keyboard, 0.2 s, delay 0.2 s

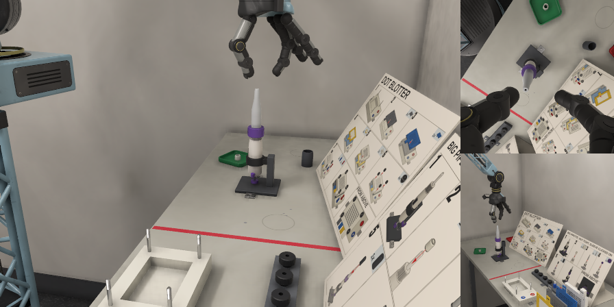R 75 142 966, 0 100 0, 91 -1 42, 49, tips 0 -37 175, 30 125 157, 0 35 178, -30 125 157. Base. Camera 1250, 0 34 94, 100 0 0

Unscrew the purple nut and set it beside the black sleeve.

> f44 e9
